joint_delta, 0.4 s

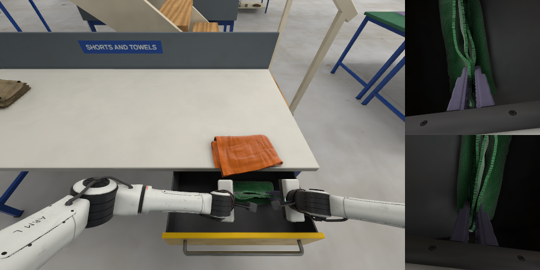R joints 49 60 -103 105 -160 38 -8, 402 -283 669, 41 10 -91, 91 0 41, 10. L joints 46 2 -101 78 -161 56 6, 403 -122 667, 41 -29 -87, -90 0 -43, 10. Torso joints 390. Base. Head 0 49. Camera 148 0 1356, 65 0 -76, 0 -100 0

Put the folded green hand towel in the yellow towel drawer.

R550523477543624532424490 L517513519548589533471490 B500500500
